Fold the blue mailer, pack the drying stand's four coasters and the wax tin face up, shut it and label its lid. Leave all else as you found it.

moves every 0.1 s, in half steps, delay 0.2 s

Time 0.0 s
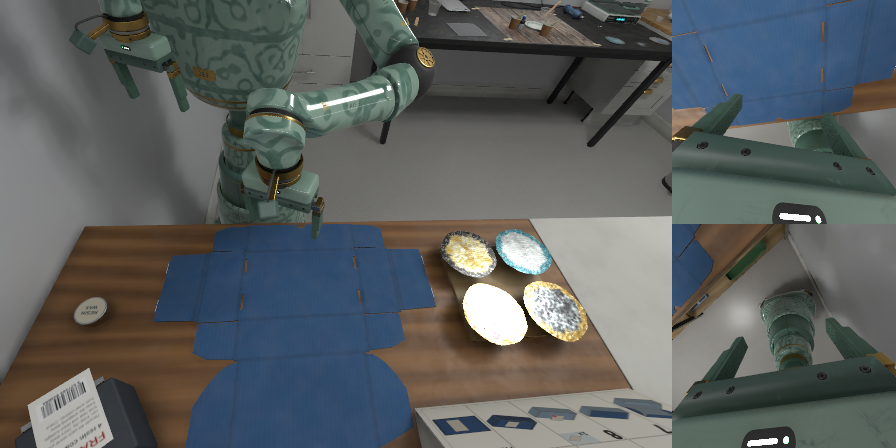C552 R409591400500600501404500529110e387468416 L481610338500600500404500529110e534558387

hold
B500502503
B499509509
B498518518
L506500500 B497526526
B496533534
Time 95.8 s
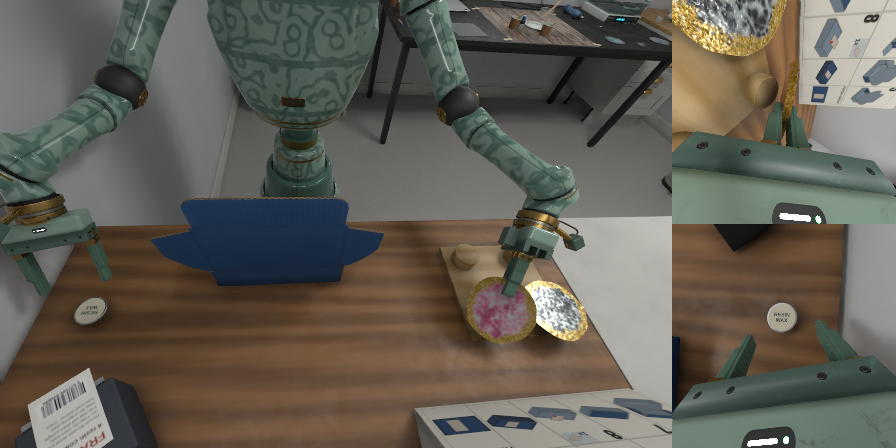C552 R390631313516586452406499466084e386590411 L588622313467561428475421444007e578589419

L501498501
hold
hold
hold
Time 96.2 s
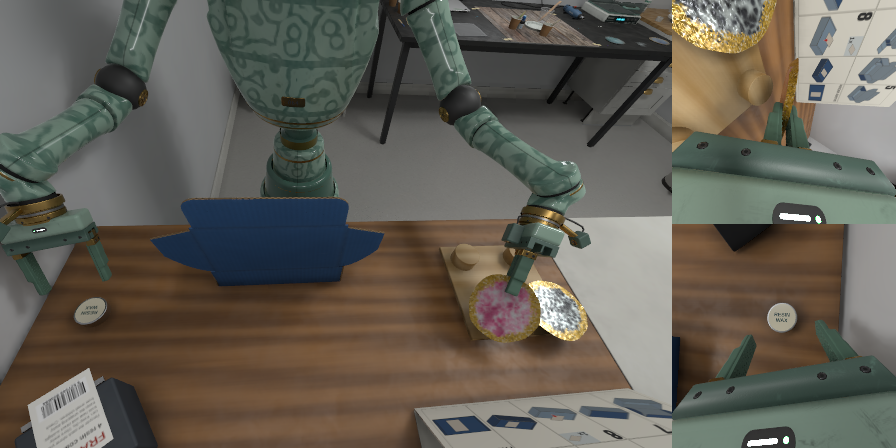C552 R390631313516586452406499466084e386590411 L587620313467561428474421444007e578588419

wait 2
L461468535500510500500
L420438568500520500500
L397428588500528500500e515522573
L391436588501532501500e516512560
L387448584501532501500e515506552
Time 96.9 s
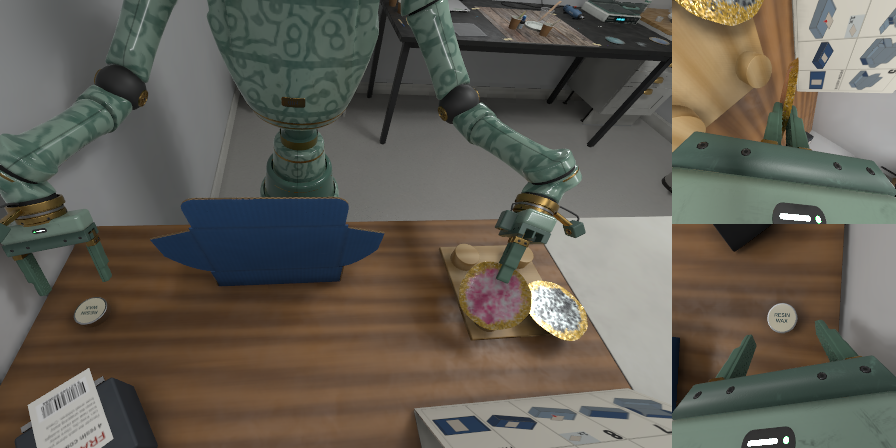C552 R390631313516586452406499466084e386590411 L580614319462561431471421446007e580591426

L381458584501534501500e512502543
L378468581503536500500e507502531
L372482576501538499500e500504518
L366498565503538497500e487510502
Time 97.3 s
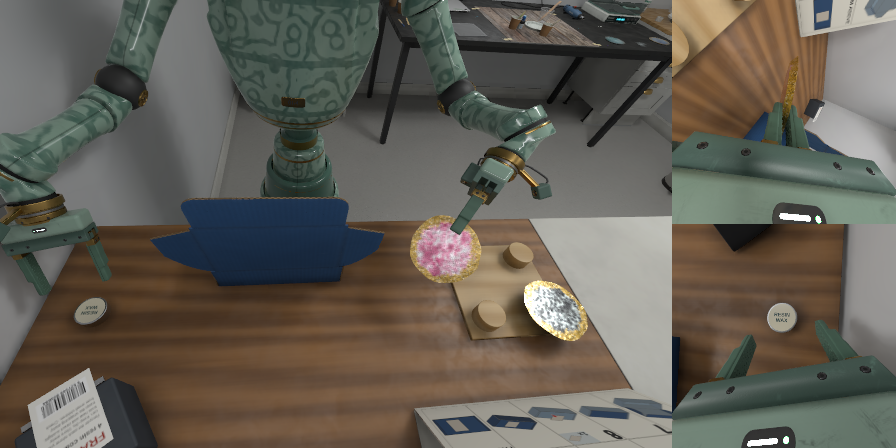C552 R390631313516586452406499466084e386590411 L560604335451562439461422452007e582593438

L363508554503538497500e474514487
L360518538503536497500e460518470
L358528523501534496500e445522456
L360536506503532494500e431522446
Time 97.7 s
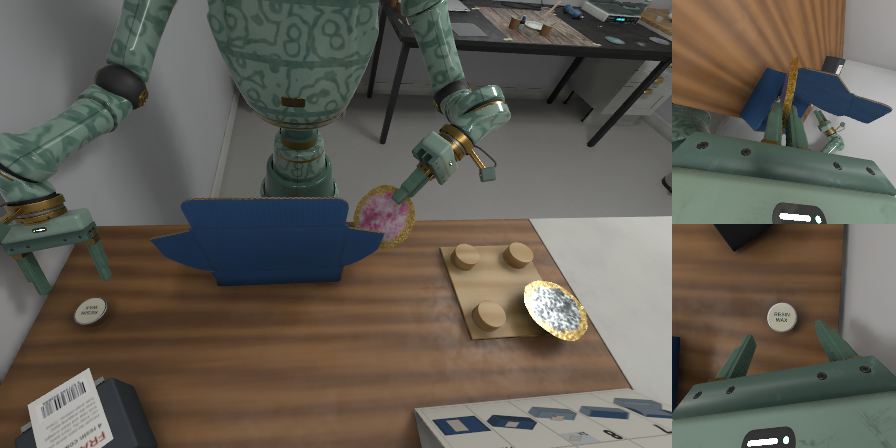C552 R390631313516586452406499466084e386590411 L534602349438564454448423462007e580595439

L360540495503530494500e417518436
L363540482503528494500e410512433
L364542472503526494500e401504430
L368540462503524494500e397492429
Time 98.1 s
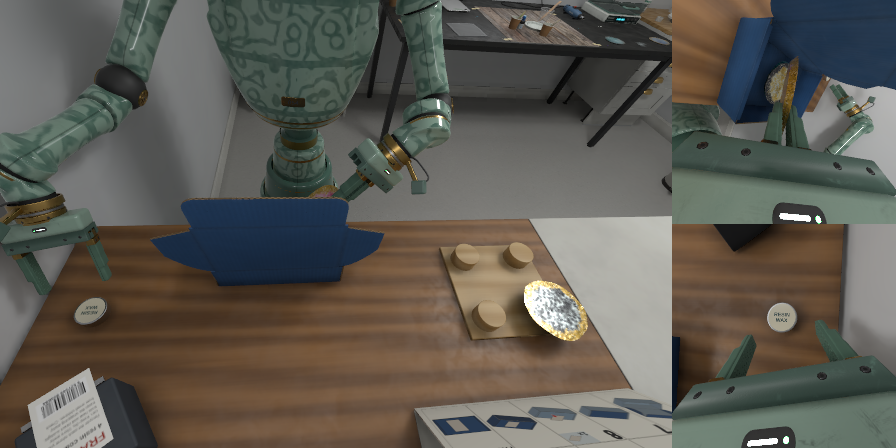C552 R390631313516586452406499466084e386590411 L505608353432567471437426475007e566599428

L376540458500520494500
L421534472498512496500
L473530492
L514528502500500497500
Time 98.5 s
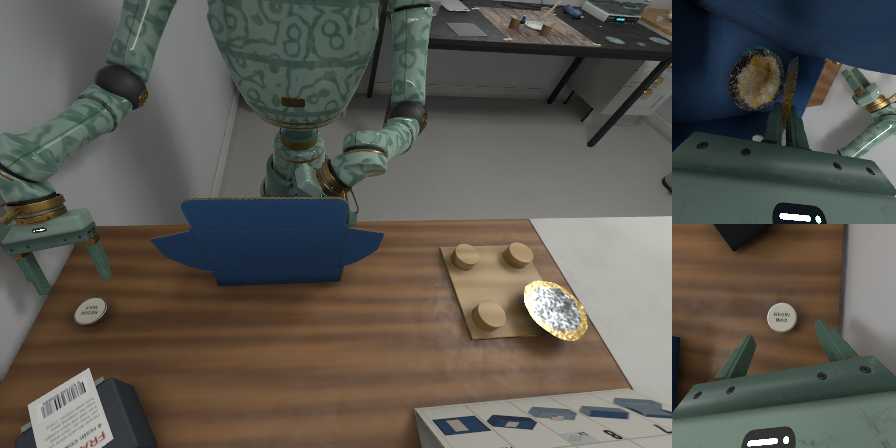C552 R390631313516586452406499466084e386590411 L477617346431571485431430485007e546598414

L530532506
L533538505501500496500
L534548507501500493500
L530550506502500491497
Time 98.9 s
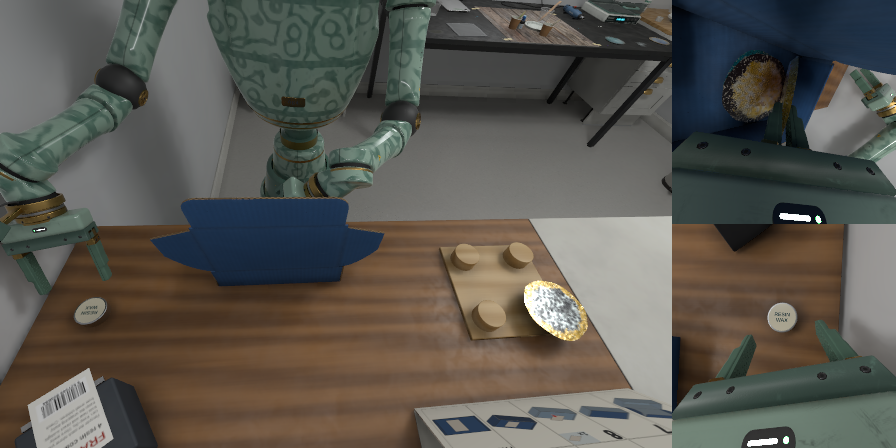C552 R390631313516586452406499466084e386590411 L473624344432572487429431488007e544598413

L523548504504500490540
L511534502
hold
hold
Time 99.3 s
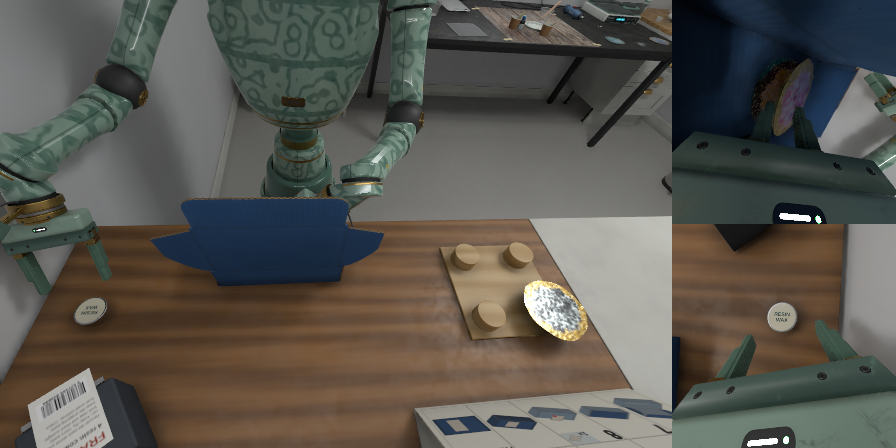C552 R390631313516586452406499466084e386590411 L479633345434574488427433487042e547599416

L503492503
L519458503
L534428507
L527442506e524494497
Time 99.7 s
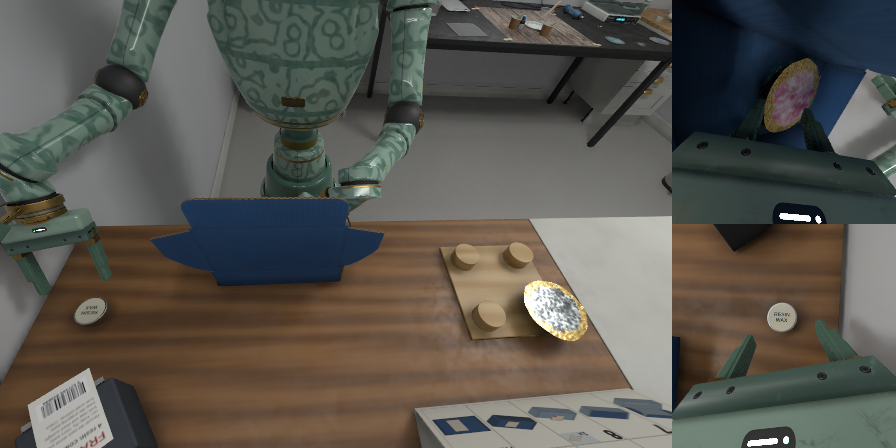C552 R390631313516586452406499466084e386590411 L479634345435575489426434487050e547599416

L510476504500500500500
L499496501
hold
L511494499500498500503
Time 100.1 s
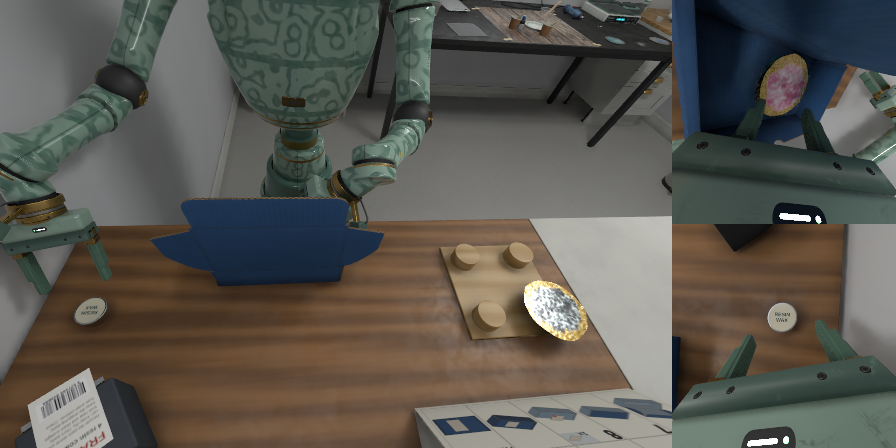C552 R390631313516586452406499466084e386590411 L484624346435575488426434487050e551598416

L555476490500482500500
L602460482501464499495
L631458480503456500500e574494534
L639468480501456501500e570492539
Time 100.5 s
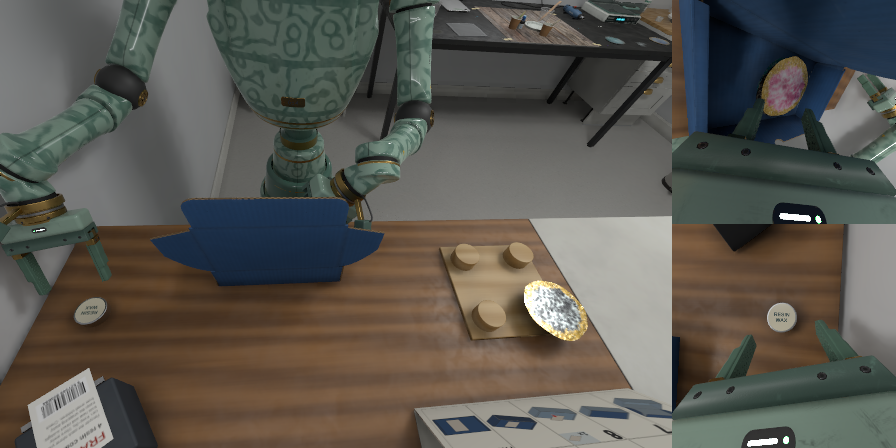C552 R390631313516586452406499466084e386590411 L488622345436576485426434483053e554598416

L640480478500456500500e565492542
L643490478499454499500e558490544
L643500481499456499500e548492546
L645506482499458499500e541492545
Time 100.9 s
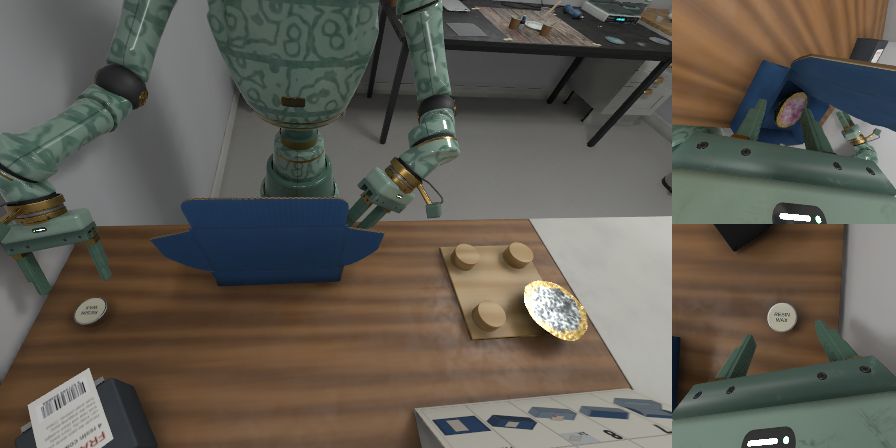C552 R390631313516586452406499466084e386590411 L516615340444576466435435460048e569596424

L648514482497458500500e533494541
L645520482497458500500e525496536
L645524482497458500500e517496529
L646526484496460499500e514496521
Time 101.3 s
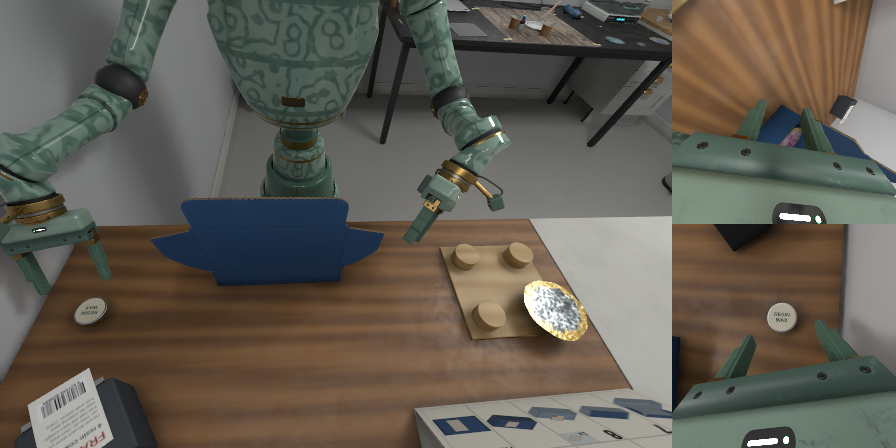C552 R390631313516586452406499466084e386590411 L547616337457575450451434443048e578594433

L646528484494460500500e511496512
L648530482494460500500e509496502
L648526482494462500500e507492490
L648524482493462502500
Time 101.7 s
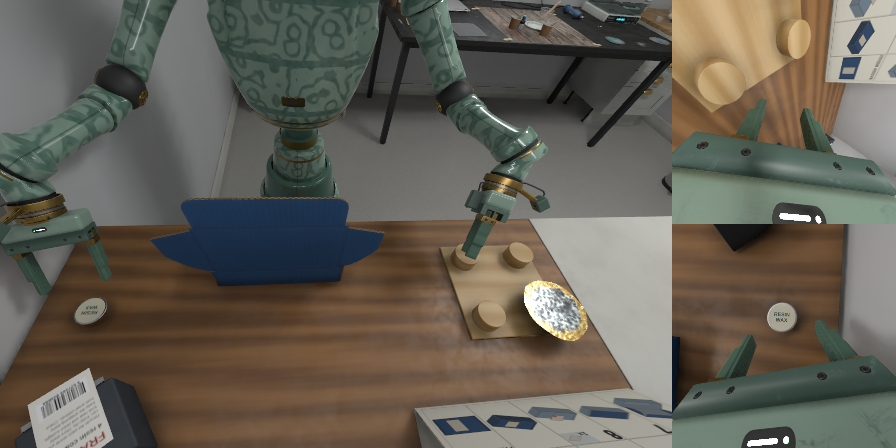C552 R390631313516586452406499466084e386590411 L573621333471574439467433434048e582593438

L645524482493460502500
L636520483493462502500
L587512490496476502500
L534504495
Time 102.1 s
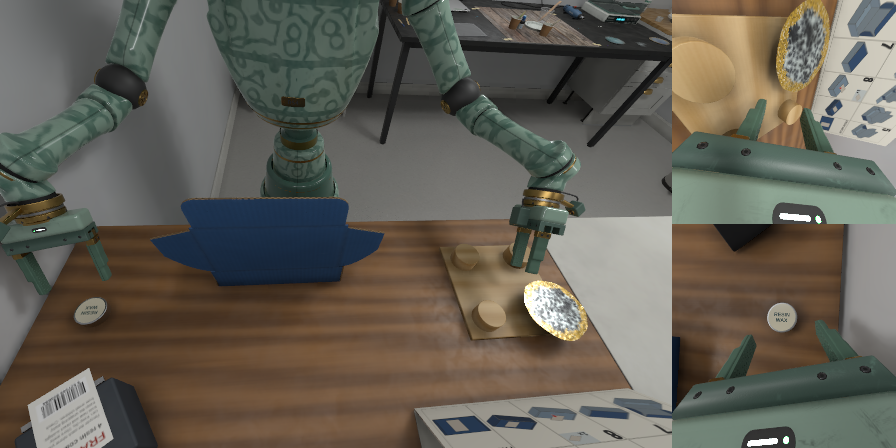C552 R390631313516586452406499466084e386590411 L604626330487571430487429430048e584590434

L503500500
hold
hold
hold
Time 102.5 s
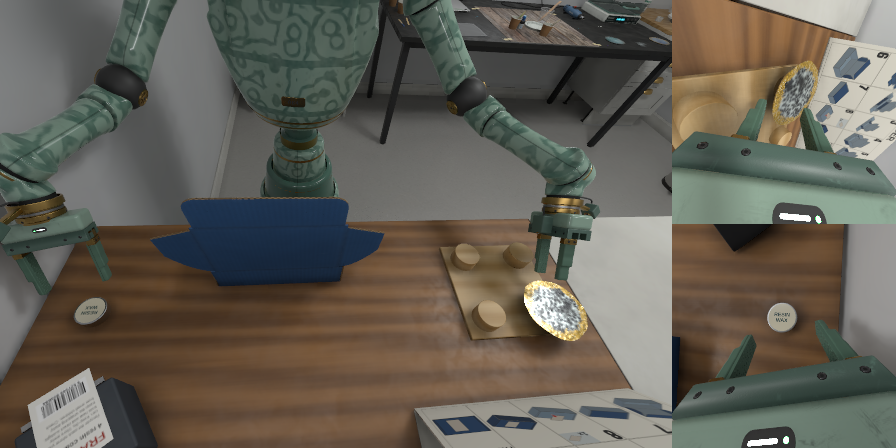C552 R390631313516586452406499466084e386590411 L619628328497569428498428431048e585588430

L499502499
hold
hold
hold
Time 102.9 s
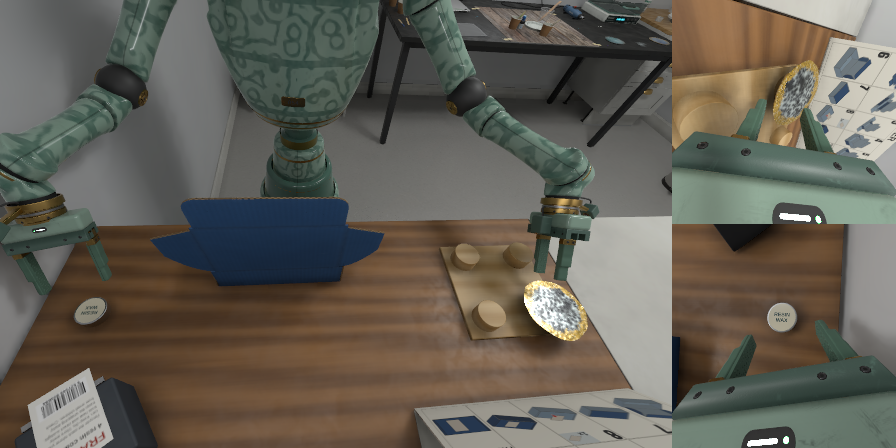C552 R390631313516586452406499466084e386590411 L619629327497569428497428431048e585588430

L495518482
L491538462
L492540458
L494530468
L498516482
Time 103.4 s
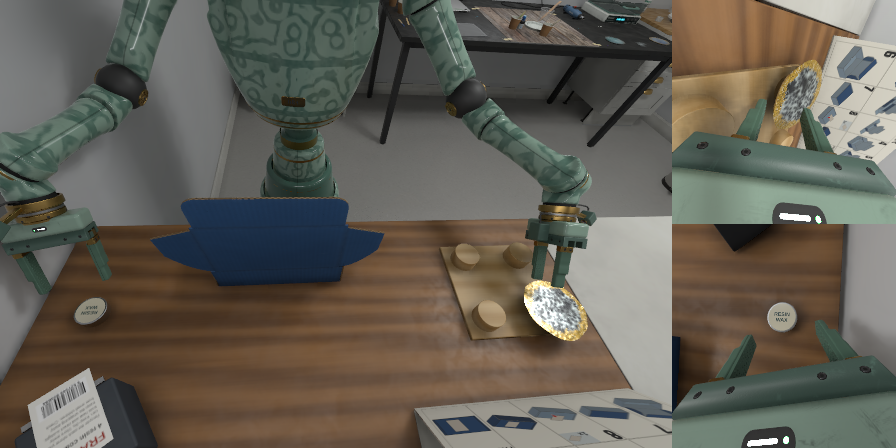C552 R390631313516586452406499466084e386590411 L618632324497569428497428431048e583588425

L500508492
hold
L500504497
hold
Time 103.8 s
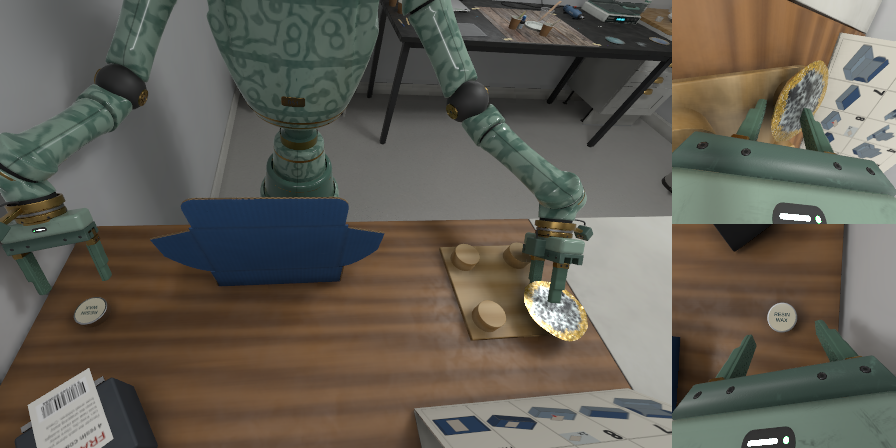C552 R390631313516586452406499466084e386590411 L618637319497569428497428431048e581585419

L500502497500500500474
hold
hold
hold
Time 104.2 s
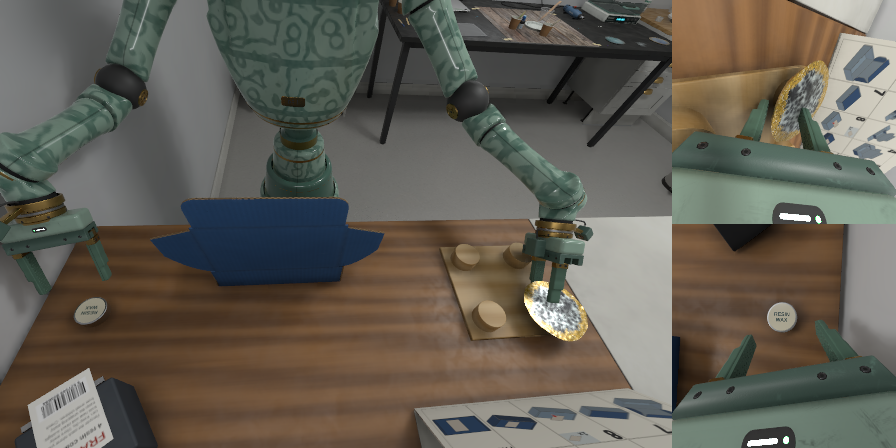C552 R390631313516586452406499466084e386590411 L618636318497569427497427431031e581585418

L499512504504500501490
L497496506506500500490
L499482507508500500490
L500464500508502500490
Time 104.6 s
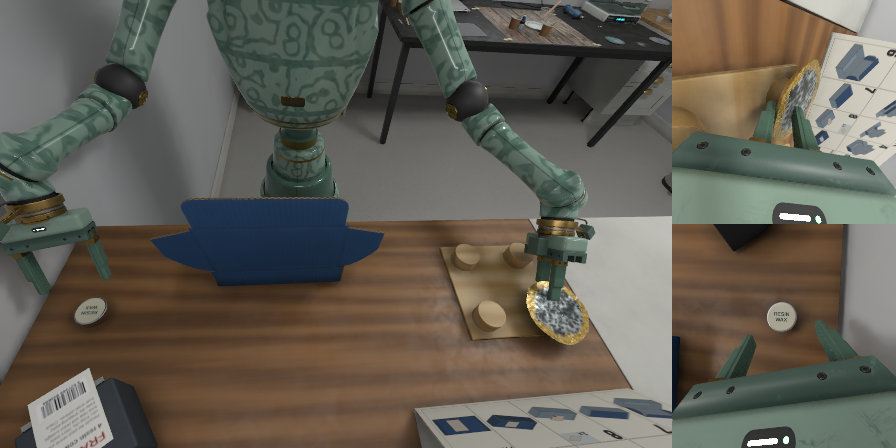C552 R390631313516586452406499466084e386590411 L618634318497566425498425434023e581586419

L500454492507502501490
L499442486504500501492
L499442486503500500495
L499456489
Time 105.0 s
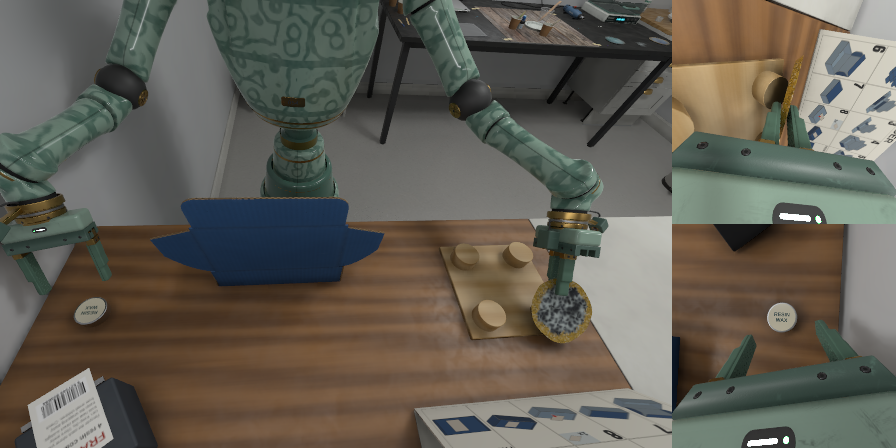C552 R390631313516586452406499466084e386590411 L618626317497568427497427432009e583585420

hold
hold
hold
hold
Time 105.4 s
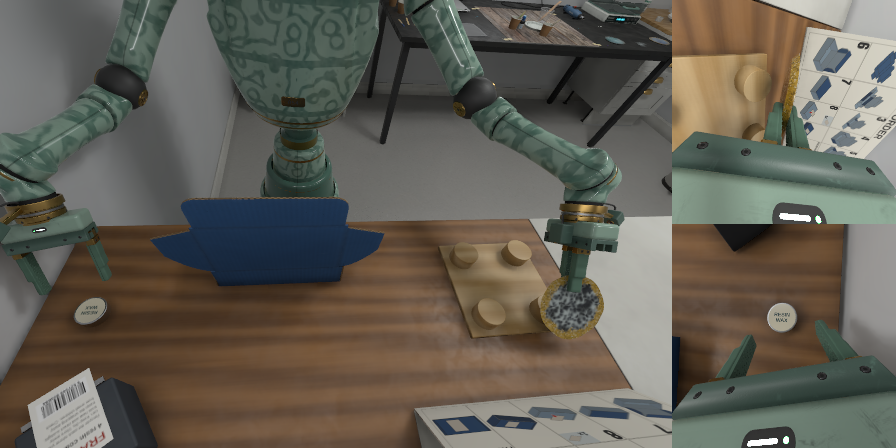C552 R390631313516586452406499466084e386590411 L618619315497569427497427431007e584583418

hold
L500496500
hold
L500496503
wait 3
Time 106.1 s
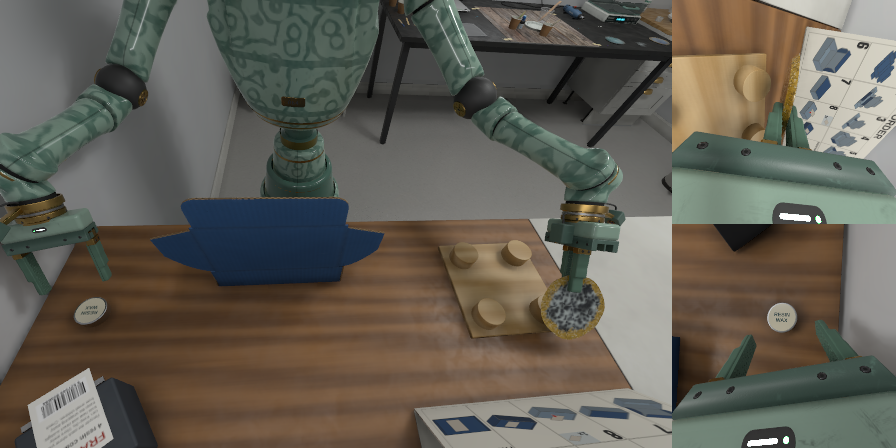C552 R390631313516586452406499466084e386590411 L618619315497569428497427431007e585583418

L461458519500510497500
L423416538498522493500
L398404554497528492500
L388416558497532492500
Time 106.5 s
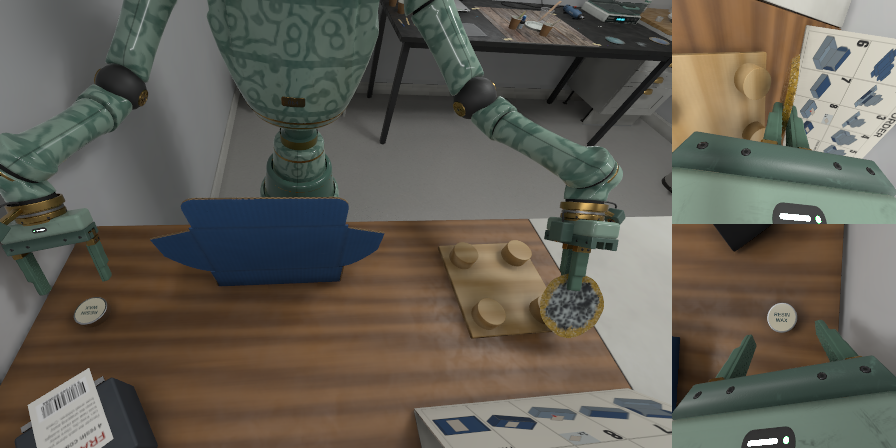C552 R390631313516586452406499466084e386590411 L617618315497569428497428431007e585584421

L381434557498532493500e510510549
L374446559500534494500e508508539
L369462559501534496500e506506532
L364474558503534494500e503504527
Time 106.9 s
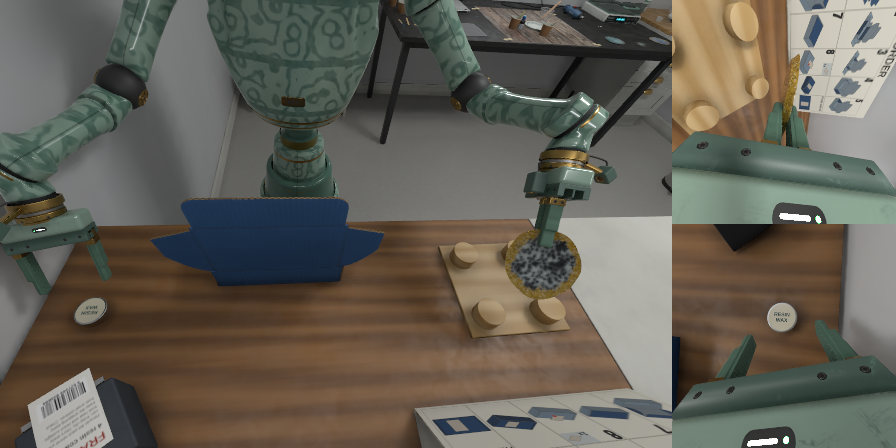C552 R390631313516586452406499466084e386590411 L596600326487568428479427435007e588587433

L360488557503534494500e497506519
L360498554503536497500e491510510
L357510551504536498500e484514499
L358518547504534498500e475518489
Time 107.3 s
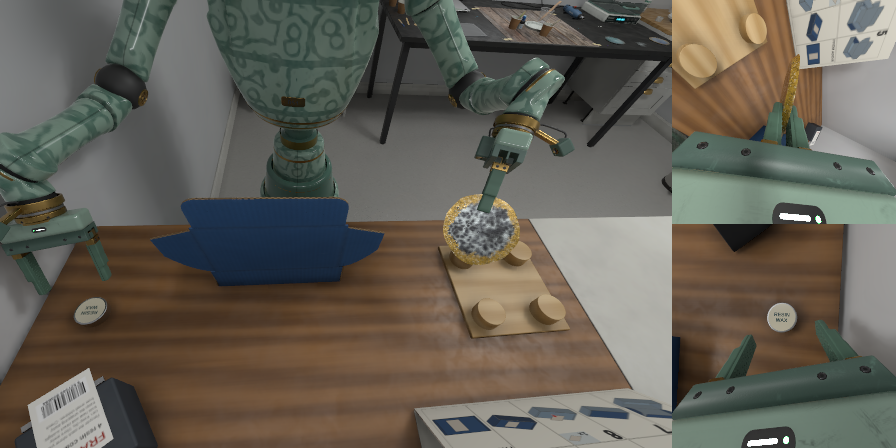C552 R390631313516586452406499466084e386589411 L569593338474569433461429441007e588588439

L358526541504534498500e464524481
L357532533504536501500e453526474
L358536526504536501500e444526466
L358540520506536503500e434528462
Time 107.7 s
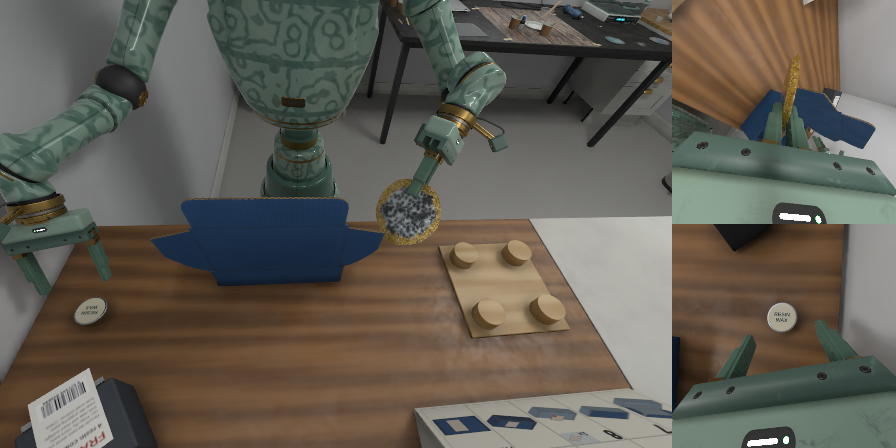C552 R390631313516586452406499466084e386590411 L540595348461572442446431451007e583592438

L359542510506538503500e425526454
L360544500506538503500e418520450
L363546487507538504500e413512444
L368544476506540505500e410502438
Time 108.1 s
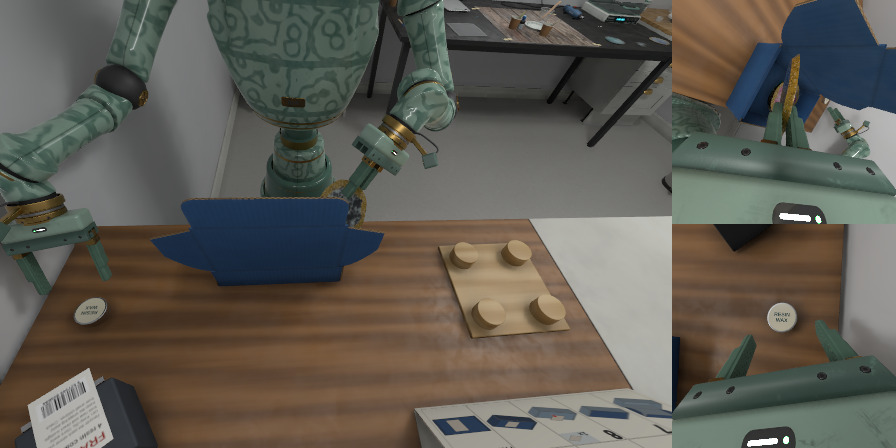C552 R390631313516586452406499466084e386590411 L507605353446574459434433466007e570598430

L372542460506540508500
L384536452506536508500
L427532467503524506500
L475528489
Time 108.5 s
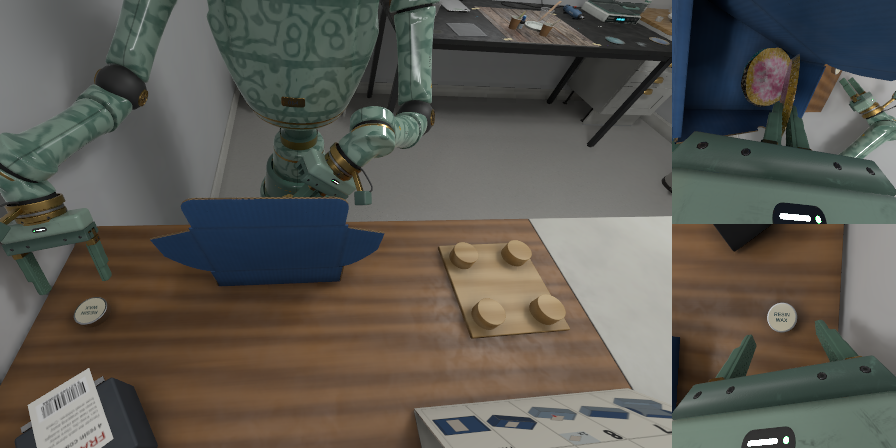C552 R390631313516586452406499466084e386590411 L483613349436574477429432480007e551598417

L513530504
L529532507
L534538507
L533544505
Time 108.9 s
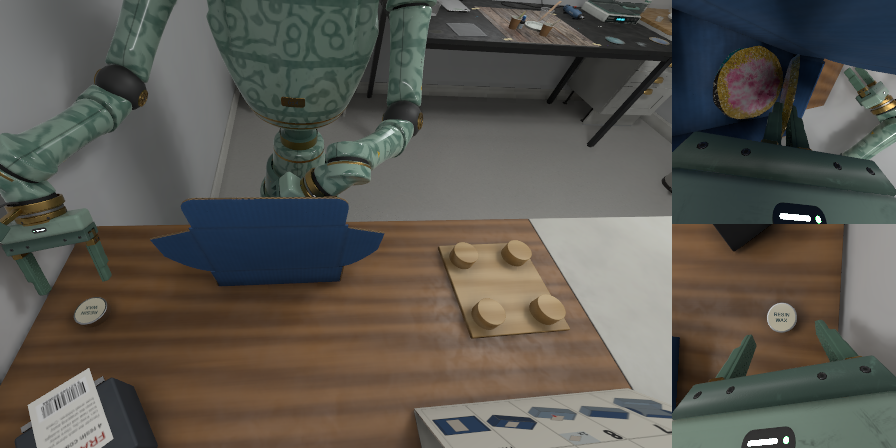C552 R390631313516586452406499466084e386590411 L470620343432572488429431488007e545596411

L530550506
L523550504503500494540
L514540502
L501514499
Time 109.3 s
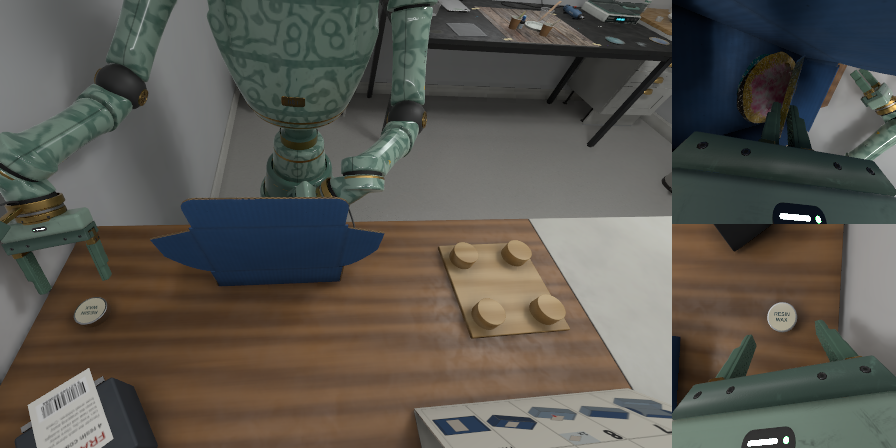C552 R390631313516586452406499466084e386590411 L477627344429569487432428489012e548598416

hold
L504492504
L520458505e518496500
L534428507e534492498
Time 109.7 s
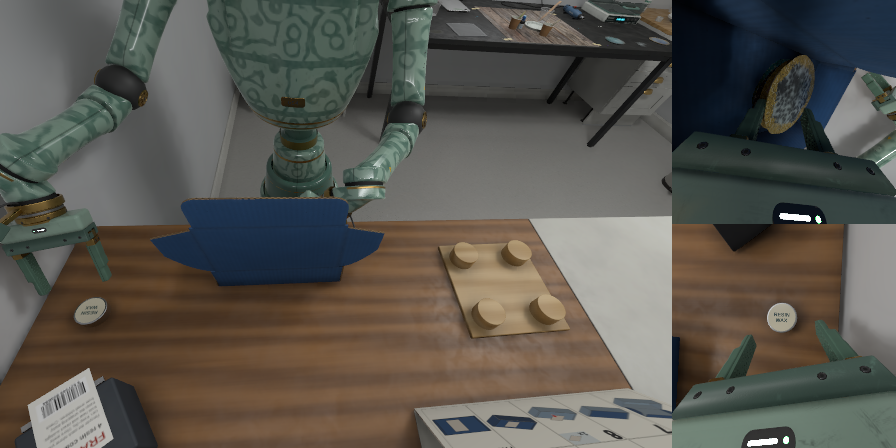C552 R390631313516586452406499466084e386590411 L479632345431571488430430488050e548599416

L527442506
L513476504
hold
hold
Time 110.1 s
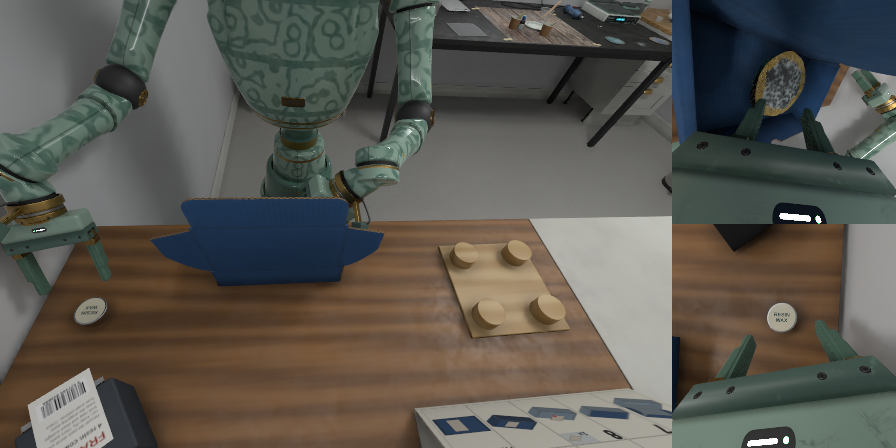C552 R390631313516586452406499466084e386590411 L484622346432572487429430488050e553598416

R504526487500500500492 L541486505485494478500
R509550475 L585474510469488456500
R513556471 L608476514460484445500e564496536
R510548474 L610484515460484443500e555498541
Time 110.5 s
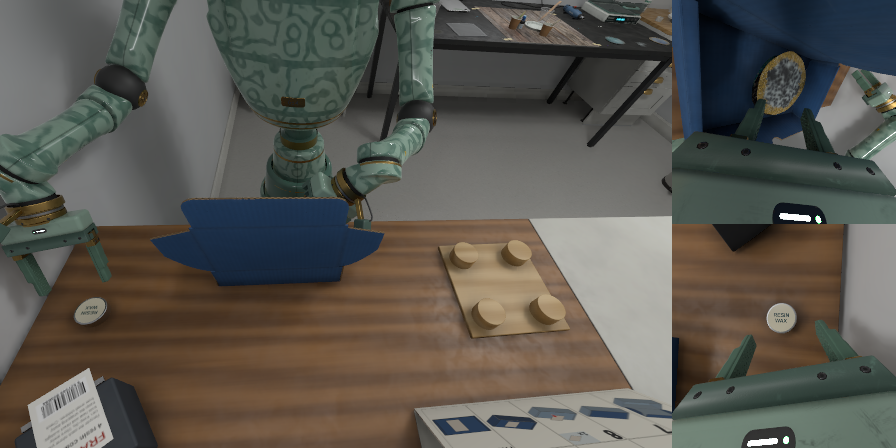C552 R390631313516586452406499466084e386589410 L485622346433573487428431488050e556597417

R505532483 L610488515462486441500e549498544
R504516490500500500467 L611488517463486442500
L614484517463488442500
R501496501 L607480516466490445500
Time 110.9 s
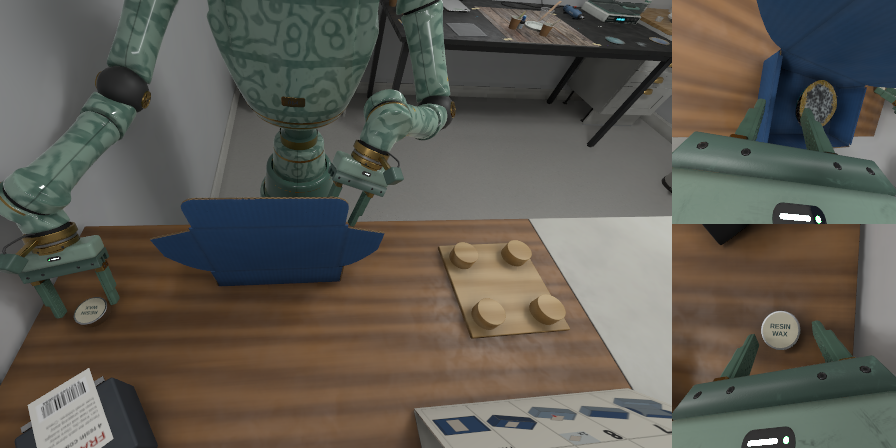C552 R392643307516586452406499466076e391587404 L509617349472585456406466494050e568597425

R499464507 L569484511477492463500
R496434510
R496446507
R500478503 L501500501
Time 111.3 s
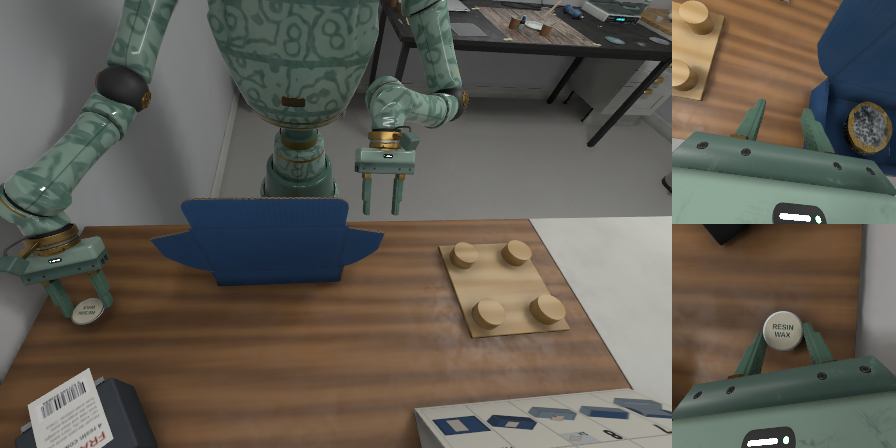C552 R393643307517587453406499466051e390587404 L529614352503578437400497492050e577595433

hold
R500498500
hold
hold
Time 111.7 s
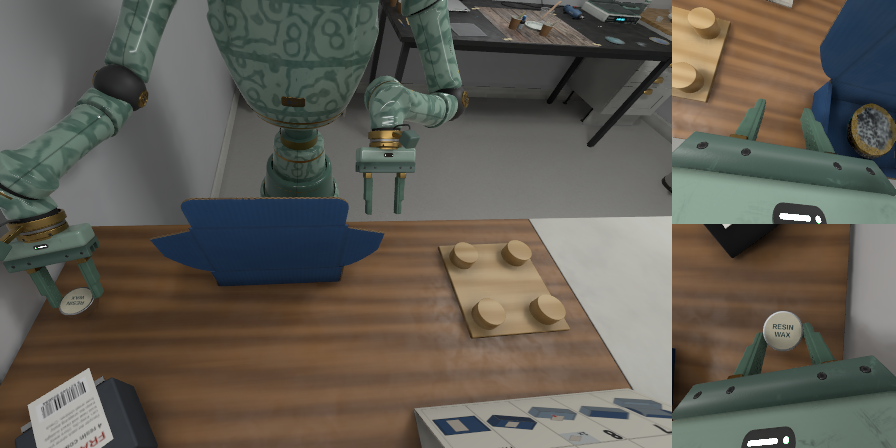C552 R392634307516586452406499466051e389587405 L530613352506576435400500491050e577595434

hold
R500498503
hold
R499498501
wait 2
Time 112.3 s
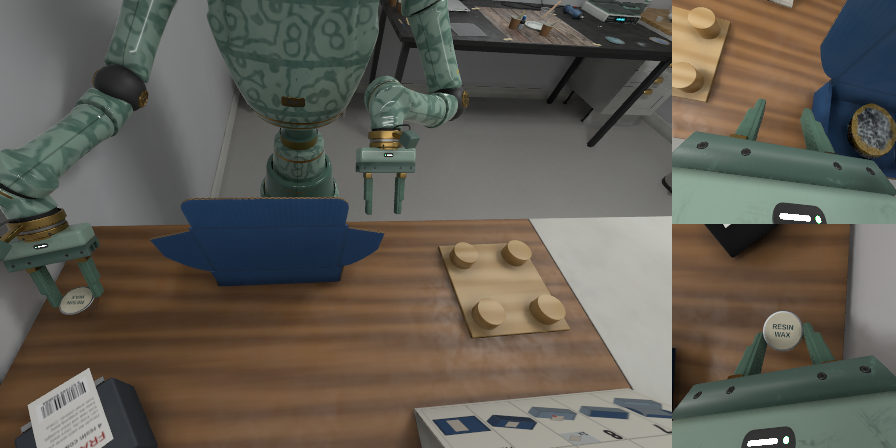C552 R392634308516586452406499466051e389587406 L530614352506576436400500491050e577595434

R537472533499490499500
R576444565498480496500
R596430578498476496500
R600428571500474494500
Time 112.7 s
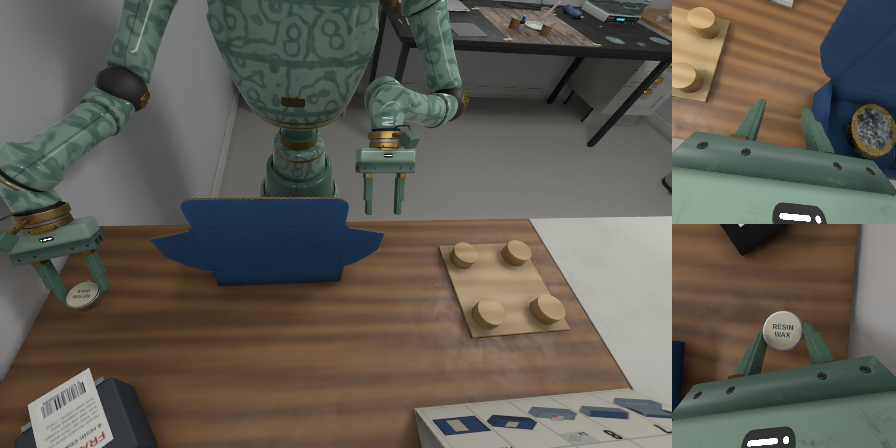C552 R397631312519586453407499462051e388589408 L530614352506576436400500491050e577595434

R604430564500474494500e510516519
R608430559500474497500e514510505
R610428554500474497500e518502489
R613428548500472497500e520494475
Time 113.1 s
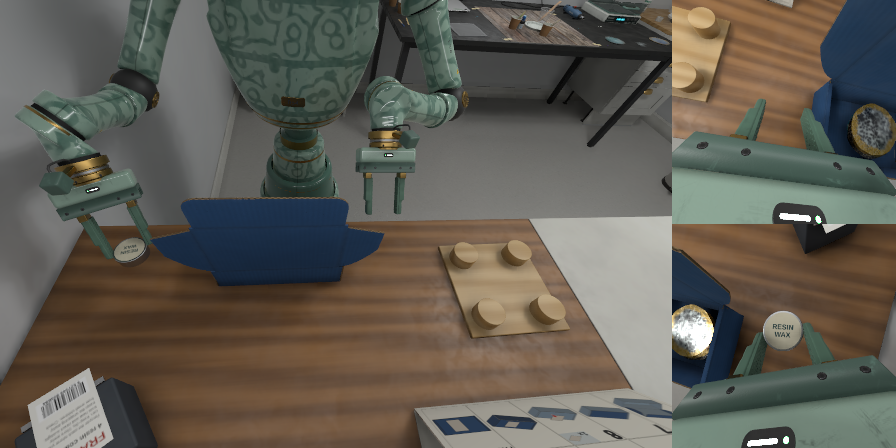C552 R415617325528585455414501449051e388594416 L530614352506576436400500491050e577595434

R617428538500472497500e528488460
R618428531500474500500e536480449 L500500500
R619426523499474501500e543472437
R618426518500474503500e552464431
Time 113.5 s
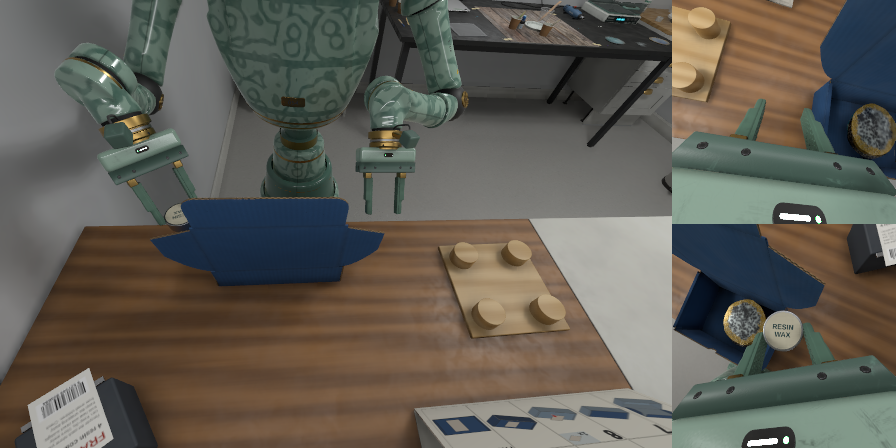C552 R438603334537584460425502434051e393594412 L530613352506576436400500491050e577595434

R620428511501474501500e561456426
R622426502500476503500e571446427
R620428495500478503500e577438432
R618430491500478503500e585432439
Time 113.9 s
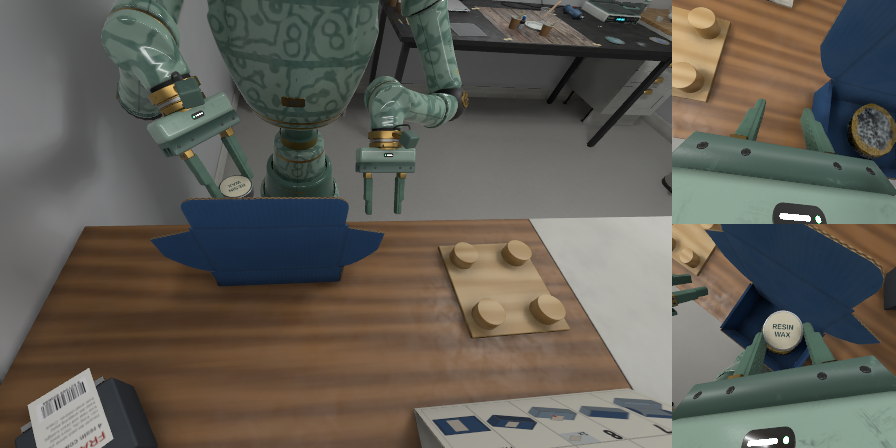C552 R466586338543585469440501420051e403586398 L530614352506576436400500491050e577595434

R617432484500478503500e591426447
R609436480500478503500e591424458
R570458488499486501500
R527482497
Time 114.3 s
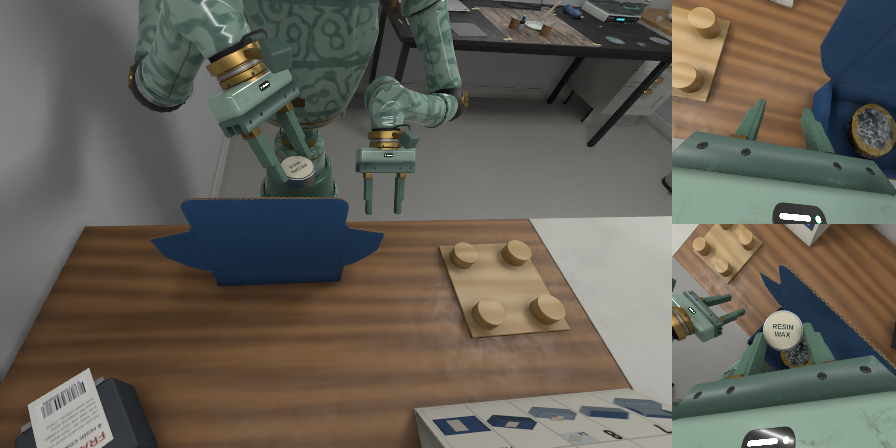C552 R487574336544586475452500412051e421572385 L530614352506576436400500491050e577595434

hold
hold
hold
hold
